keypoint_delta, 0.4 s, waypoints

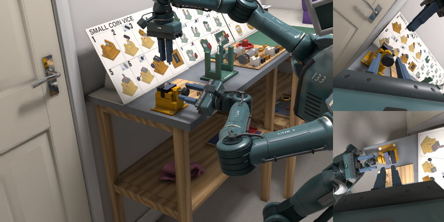R -29 434 1293, 0 100 -1, -80 1 60, 16. L 30 543 1249, -80 0 61, 52 -51 68, 40. Base. Camera 621, -3 44 90, 100 6 0

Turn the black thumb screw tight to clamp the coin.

R500500500500499500500499500 L500501499475469466527527537
